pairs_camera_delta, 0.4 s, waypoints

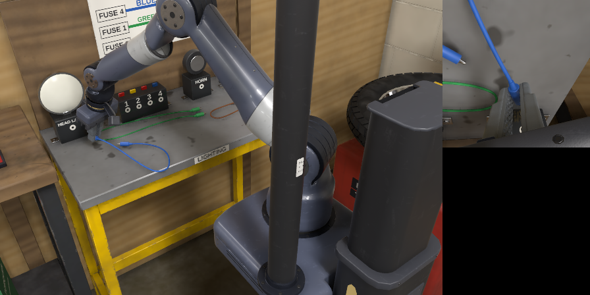R -364 -36 1204, -29 66 69, -54 49 -69, 12. Base. Camera 1541, -4 -83 -56

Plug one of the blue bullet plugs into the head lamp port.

position x=-55 y=-3 z=+13 rotation rx=+1.0 ry=+13.8 rz=+9.5 grip=-11 | base forward=+0 left=+0 turn_left=+0.0
